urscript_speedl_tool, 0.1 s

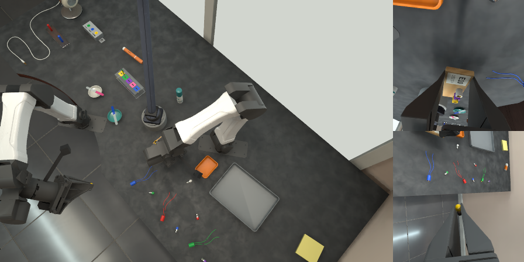R -327 868 154, 70 71 -9, 61 -65 -45, 9. L -83 1046 288, -23 94 27, -75 1 -66, 43. Camera 1896, 0 93 36, 100 0 0

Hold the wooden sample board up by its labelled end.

speedl(in_tool([-0.014, -0.009, -0.021, -0.05, -0.02, 0.03]), a=5) # right
rq_move(233) # right
speedl(in_tool([0.083, 0.106, -0.137, -0.53, 0.42, -0.87]), a=5) # left
rq_move(126) # left
